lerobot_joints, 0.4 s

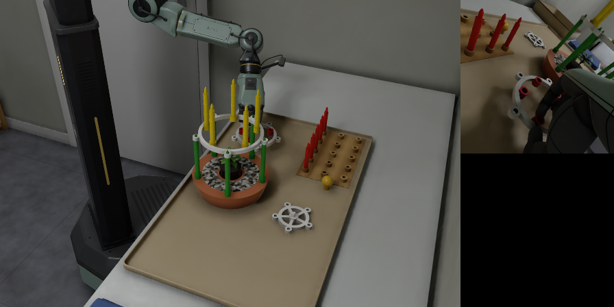R joints 39 1 80 -41 -76 87, 321 -365 40, -3 -5 -100, -47 -88 6, 8, tips 22 36 129, 25 73 131, 8 54 76, -13 52 68. Torso joints 825. Base. Camera -276 -1494 907, 33 72 -60, 91 -41 0
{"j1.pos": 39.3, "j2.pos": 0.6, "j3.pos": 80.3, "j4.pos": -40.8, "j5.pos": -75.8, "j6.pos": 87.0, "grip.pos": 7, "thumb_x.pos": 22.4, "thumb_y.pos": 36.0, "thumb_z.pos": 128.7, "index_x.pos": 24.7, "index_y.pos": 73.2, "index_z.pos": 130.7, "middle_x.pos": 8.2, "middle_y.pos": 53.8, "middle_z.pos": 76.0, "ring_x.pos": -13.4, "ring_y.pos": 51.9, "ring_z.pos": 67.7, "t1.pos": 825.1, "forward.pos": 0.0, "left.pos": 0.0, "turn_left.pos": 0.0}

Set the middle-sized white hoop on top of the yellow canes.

{"j1.pos": 40.6, "j2.pos": -2.1, "j3.pos": 94.4, "j4.pos": -38.9, "j5.pos": -81.8, "j6.pos": 76.2, "grip.pos": 0, "thumb_x.pos": 22.3, "thumb_y.pos": 42.6, "thumb_z.pos": 126.1, "index_x.pos": 24.8, "index_y.pos": 65.7, "index_z.pos": 127.9, "middle_x.pos": 8.2, "middle_y.pos": 53.0, "middle_z.pos": 76.5, "ring_x.pos": -13.3, "ring_y.pos": 52.1, "ring_z.pos": 67.7, "t1.pos": 825.2, "forward.pos": 0.0, "left.pos": 0.0, "turn_left.pos": 0.0}
